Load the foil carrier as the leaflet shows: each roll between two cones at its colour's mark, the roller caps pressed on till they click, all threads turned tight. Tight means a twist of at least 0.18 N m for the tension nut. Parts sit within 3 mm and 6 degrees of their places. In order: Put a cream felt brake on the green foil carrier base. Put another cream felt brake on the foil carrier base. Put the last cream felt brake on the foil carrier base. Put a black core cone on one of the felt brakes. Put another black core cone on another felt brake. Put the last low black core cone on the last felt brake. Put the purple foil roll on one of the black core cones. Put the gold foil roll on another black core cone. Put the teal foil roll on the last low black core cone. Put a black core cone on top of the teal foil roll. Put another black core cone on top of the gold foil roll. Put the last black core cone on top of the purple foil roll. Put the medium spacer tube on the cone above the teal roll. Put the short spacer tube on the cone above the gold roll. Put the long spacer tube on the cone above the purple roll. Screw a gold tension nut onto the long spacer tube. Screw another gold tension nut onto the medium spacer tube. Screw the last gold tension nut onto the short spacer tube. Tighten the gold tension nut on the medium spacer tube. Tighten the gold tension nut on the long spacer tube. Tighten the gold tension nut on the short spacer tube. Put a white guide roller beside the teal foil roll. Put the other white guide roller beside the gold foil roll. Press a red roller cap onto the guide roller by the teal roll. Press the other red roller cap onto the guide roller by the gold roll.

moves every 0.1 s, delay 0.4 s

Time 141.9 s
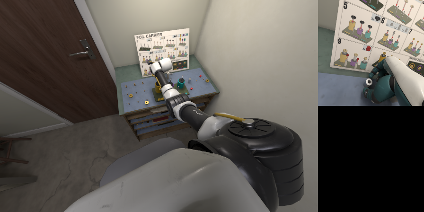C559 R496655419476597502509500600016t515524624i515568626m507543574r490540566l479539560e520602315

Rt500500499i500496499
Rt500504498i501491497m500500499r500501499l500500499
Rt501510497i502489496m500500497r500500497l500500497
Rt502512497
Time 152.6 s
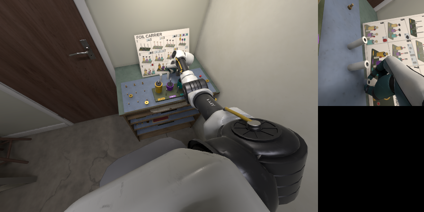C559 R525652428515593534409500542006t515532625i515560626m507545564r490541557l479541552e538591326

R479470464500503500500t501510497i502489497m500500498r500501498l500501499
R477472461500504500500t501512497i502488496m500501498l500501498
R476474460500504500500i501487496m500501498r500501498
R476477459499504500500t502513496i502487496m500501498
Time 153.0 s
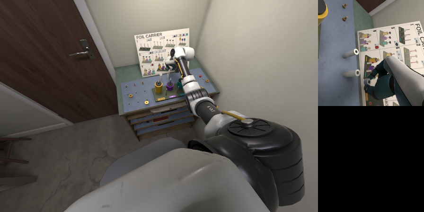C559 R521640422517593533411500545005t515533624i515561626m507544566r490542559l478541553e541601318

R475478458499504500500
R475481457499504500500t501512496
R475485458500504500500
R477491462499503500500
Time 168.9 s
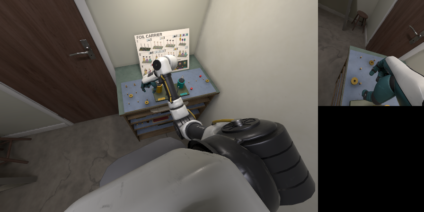C559 R482635360499600492401500514026t515518624i516575626m506543574r490540566l479539559e530618296

R500508499
hold
R499499499
hold
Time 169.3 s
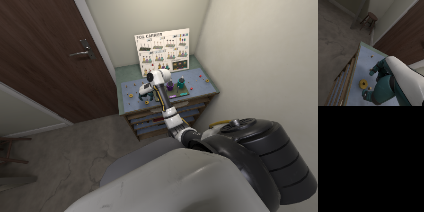C559 R478651357500600500400500501026t515518624i516575626m506543574r490540566l479539559e523622287

R499500499
R499505499
R499511498
R499512498
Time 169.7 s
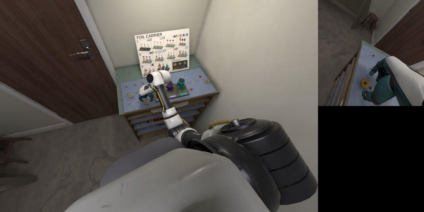C559 R477652357500600500400500500026t515518624i516575626m506543574r490540566l479539559e523622287

R499509499
R500504499
hold
hold
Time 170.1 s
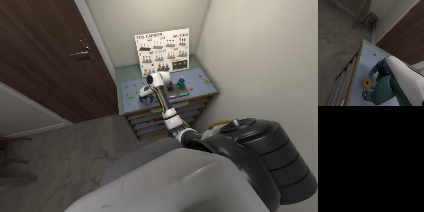C559 R477656356500600499400500500026t515518624i516575626m506543574r490540566l479539559e523622286

hold
Rt500512500i500488500
R499499499
Rt500505500i500493500
Rt500505499i500494498r500501499
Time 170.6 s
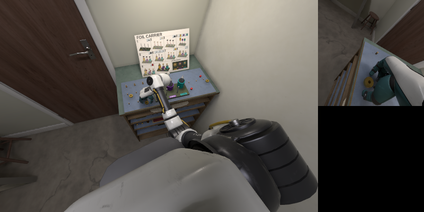C559 R477658356500600499400500500026t515518624i516575626m506543574r490540566l479539559e524622286

Rt501509497i501491497m500500497r500500497l500500497
Rt501512497i501489497l501500497
Rm500500497r500500497
Rm500500497r500500497l501501498
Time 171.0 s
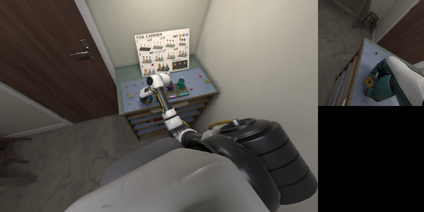C559 R477658356500600500400500500013t515526625i516567626m506543574r490540566l479539559e523622286

Rm500500497r500500497l501500498
Rt500511497i502489497m500500497r500500497l500500498
Rm500500497r500500497l500500498
R500493499
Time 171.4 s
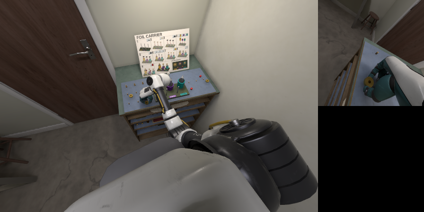C559 R477658356500600499400500500011t516528624i515565625m506543571r490540562l479539556e523622286

R501485500501501500500m500500497r500501498l500501498
R505474504501504500500
R512465508500508500500
R520459514500512500500i501489497m500501498r499501499l500501499
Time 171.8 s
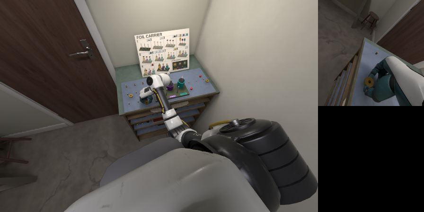C559 R477658356500600499400500500011t516529624i516565625m506543567r491540559l479540554e523622286

R526459518500513500500
R529461520500513500500
R530463522500513500500m500501500r500501499l500501499
R531465523500513500500
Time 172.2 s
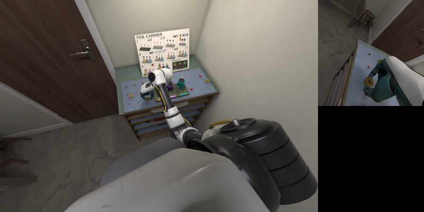C559 R481647359500600500400500508011t515529624i516565625m506543564r491541557l479541552e525622287

R532467524500513500500
R535468525500513500500
R535471525500513500500
R535477525500512500500
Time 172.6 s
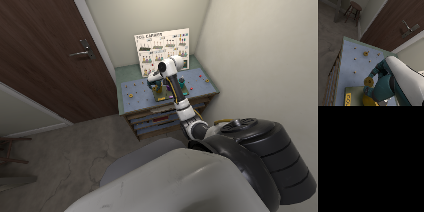C559 R493632368500600500404500526011t515529624i515565625m506545563r490542556l478542551e537619296

R533484524500512500500
R528494520500510500500
R520504514500508500500
R511512507500505500500
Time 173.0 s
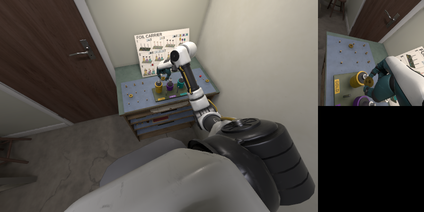C559 R507620379500600500410500544011t515529624i515565625m506545563r490542556l478542551e552611305

R505516502501504500500
R502512500
R500506499
hold
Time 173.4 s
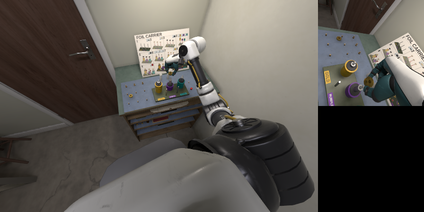C559 R518619387500600499417500555011t515529624i515565625m506545563r490542556l478542551e561606308

hold
hold
R499500498
R499502497
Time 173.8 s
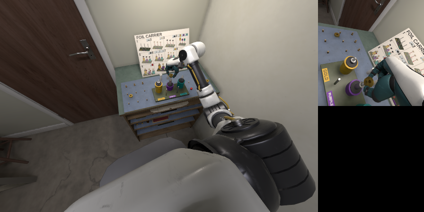C559 R519624387500600500418500557011t515529624i515565625m506545563r490542556l478542551e563607306

R499504498
R500505498
R500506499
R500507499
R499506498
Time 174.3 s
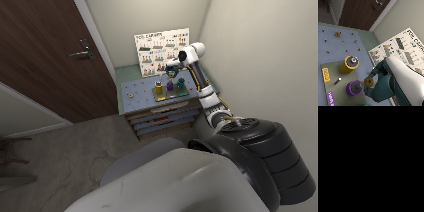C559 R519625387500600500418500557011t515529624i515565625m506545563r490542556l478542551e563608305

R499505498501502500500
R499501499501515500500
R499499499500528500500
R499499498500535500500
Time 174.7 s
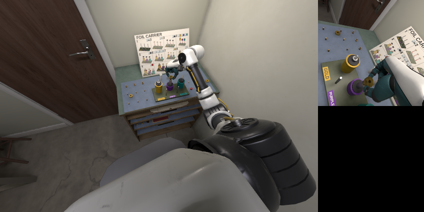C559 R519628387500600500418500557011t515529624i515565625m506545563r490542556l478542551e562608304

R499499499500534500500
R499499499500523500500
hold
R500499499
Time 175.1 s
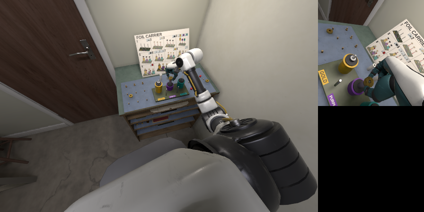C559 R519629387499600501431499572012t515528624i515565625m506545563r490542556l478542551e560612301

hold
Rt501508498i501492498r500501500
R500499498t500503499i500497499
R501499496499500499500t500499500i500501500r500499500
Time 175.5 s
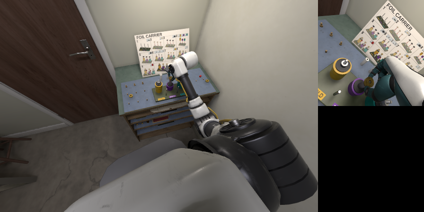C559 R519629387499600501458499591012t514528624i515565625m506545563r490542556l478542551e553616297

R502499494t500497500i500503500r500499500
R505498492t499494500i500504500
R511498490t500491500i500506499m500499505r500499504l500498503
R516498490i500504499m500500506l500499503
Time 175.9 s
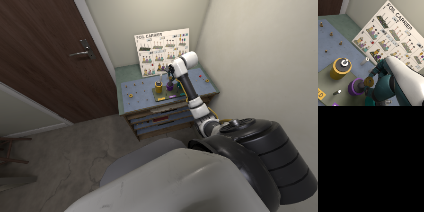C559 R519629387499600501457499590012t514528624i515567625m506545563r490543556l478542551e553616297

R517499491m500500506r500499507l501498506
R513499490t501498501i501494500m500500506l500499504
R506498488i501492500m500499505r500500504l500500503
R498498487i501494500l500500502
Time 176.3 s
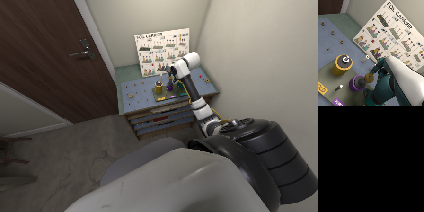C559 R522629384500600500457500590025t514522624i515579626m506544566r490541558l478541552e557616296

R491498488i501495500r500500502
R486498490m500500501
R482499493i502498500l501500501
R481499498
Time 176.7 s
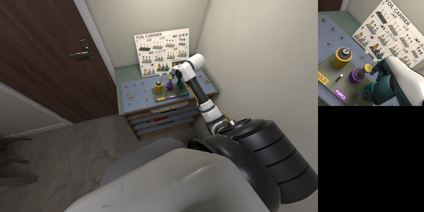C559 R526629380500600500458500591027t515518625i514577625m506544573r490540564l478540557e566614293

R484500503500500500500i500506501l500499501
R488500508i500508501l500499501
R494500511i499507501
R500499512i499508501
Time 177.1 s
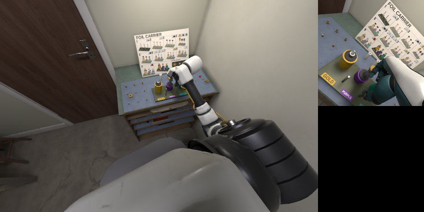C559 R521629377500600500458500591022t515518625i516567624m506544574r490540566l479540559e562617291

R507498511i498507501
R512498509i498506500
R516499506
R517499501i498497499
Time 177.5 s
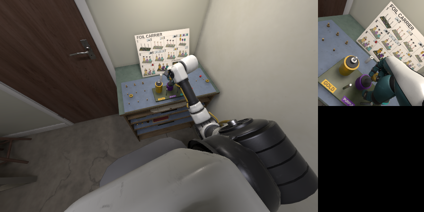C559 R518630380500600500458500591024t515519625i517572625m506544574r490540566l479539560e555618293

R515498495i499494500
R511498491i500493500
R504498489i500493500
R498498488i501494499
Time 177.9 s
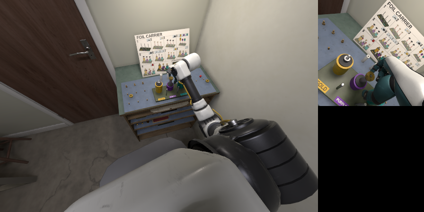C559 R522630383500600500458500591030t515519625i515583626m506544574r490540566l479539560e558616295

R492498488i501495499
R487499490
R483499493
R481499498i501502501
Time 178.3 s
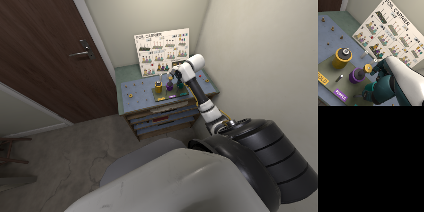C559 R526630381500600500458500591027t515518625i513577625m506544574r490540566l479539560e566614293

R483500503i501505502
R487500508i500508502
R494500511i500508501
R501499512i499507501
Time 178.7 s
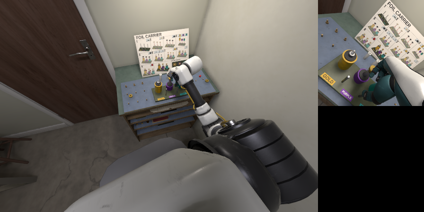C559 R522629377500600500458500591022t515518625i515568624m506544574r490540566l479539560e562617291

R507499511i499507500
R512498509i498506500
R516499506
R517499501i498497500
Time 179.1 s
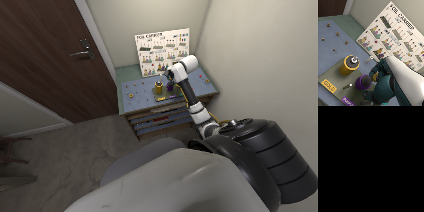C559 R518630380500600500458500591024t515519625i517572625m506544574r490540566l479539560e555619293

R515499495i498494500
R511498491i499492500
R504498489i500493499
R498498488i501494499
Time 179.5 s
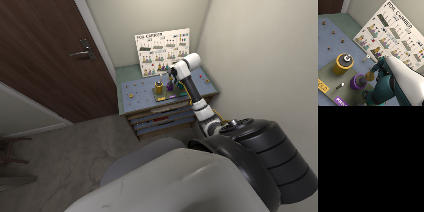C559 R522630383500600500458500591030t515519625i515583626m506544574r490540566l479539560e559616295

R493498488i501496499
R488499490i501496500
R483499493i501498500
R481500497i501502501
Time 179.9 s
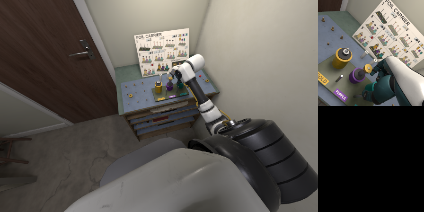C559 R526630381500600500458500591026t515518625i514576625m506544574r490540566l479539560e565614293

R483500503i501505501
R487500508i500508501
R494500512i499508501
R500499512i499508501
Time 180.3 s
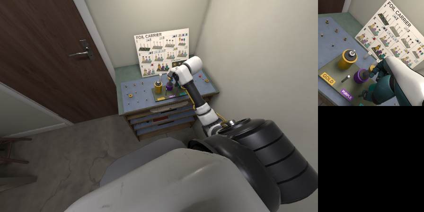C559 R522629377500600500458500591022t515519625i515568624m506544574r490540566l479539560e562617291

R507499511
R512499509i498506500
R517499506
R517499501i498497500
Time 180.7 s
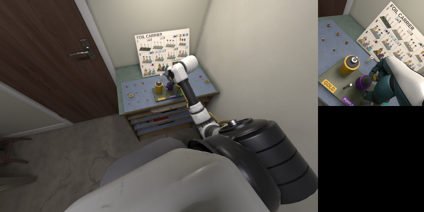C559 R518630380500600500458500591024t515519625i516572625m506544574r490540566l479539560e555619292

R515498496i499493500
R510498491i500492500
R504498489i501493499
R498498488i501494499
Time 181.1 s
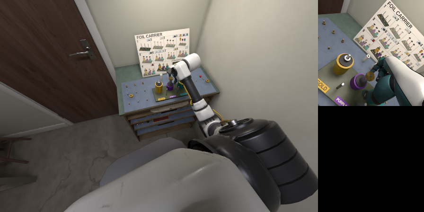C559 R523630383500600500458500591030t515519625i515583626m506544574r490540566l479539560e559616294

R493498489
R489499490i501496500
R489499493
Ri501502501
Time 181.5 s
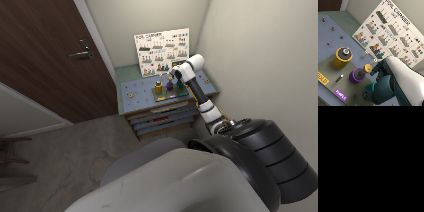C559 R526630381500600500458500591027t515518625i514576625m506544574r490540566l479539560e565614293

Ri501504501
Ri501506501
Ri500507501
R494500501i500509501
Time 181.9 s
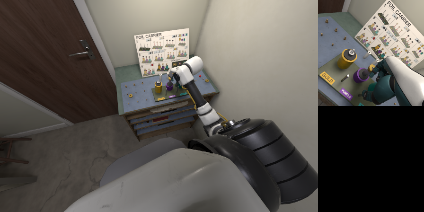C559 R523630377500600500458500591023t515518625i515569625m506544574r490540566l479539560e563616291

R488500500i500510501
R484500503i500511501
R485500507i499512501
R490500511i499512501
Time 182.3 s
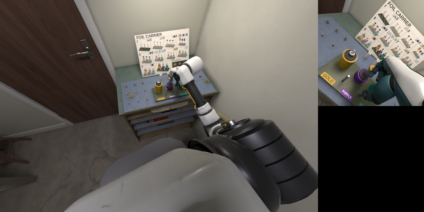C559 R523630377500600500458500591023t515519625i516569625m506544574r490540566l479539560e564616291

R498500513i498511500
R505499512
R510498510
R513498505i499498500
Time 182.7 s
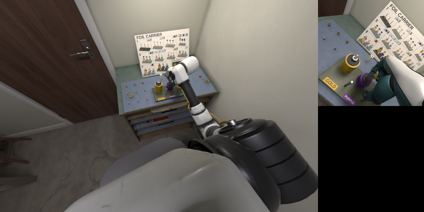C559 R518630379500600500458500591025t515519625i516574626m506544574r490540566l479539560e556619292

R514498501i499496500
R513498497i499494500
R511498494i500492500
R506499490i501492500
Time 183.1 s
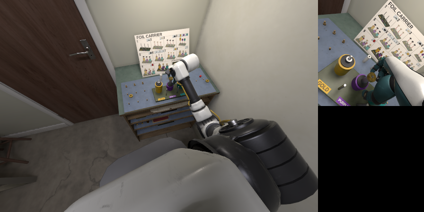C559 R520630383500600500458500591030t515519625i515583625m506544574r490540566l479539560e556617294

R501499488i501493500
R495498488i501495500
R489498489i502494500
R484498491
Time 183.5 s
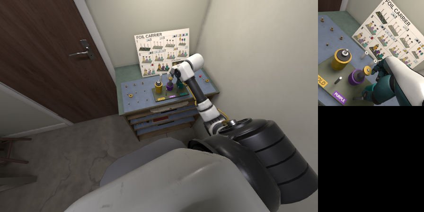C559 R526630382500600500458500591028t515518625i514578625m506544574r490540566l479539560e564615294

R481499495
R482500501i501504500
R485500506i501506501
R491500510i500508501
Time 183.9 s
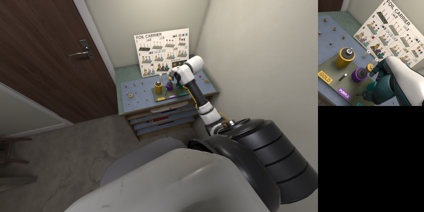C559 R524630378500600500458500591023t515518625i514570625m506544574r490540566l479539560e565616291

R497499512i499507501
R504499511i498508501
R509499510i498507500
R515499507i498505500
